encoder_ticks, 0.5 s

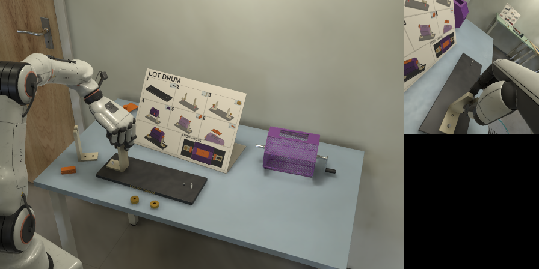R joints -25 24 97 -62 89 97, 600 111 125, 1 2 -100, 13 -99 -2, 4, tips 20 48 176, 24 83 178, 9 64 89, -14 60 80, -31 60 72. Torso joints 414. Base. Camera -356 -853 1116, 68 45 -58, 56 -83 1
1761,2316,3151,1344,3059,3147,4,20,48,176,24,83,178,9,64,89,-14,60,80,-31,60,72,414,0,0,2048

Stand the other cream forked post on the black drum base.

1758,2298,3136,1334,3093,3110,21,21,37,176,21,96,178,9,63,102,-14,58,91,-30,56,81,414,0,0,2048
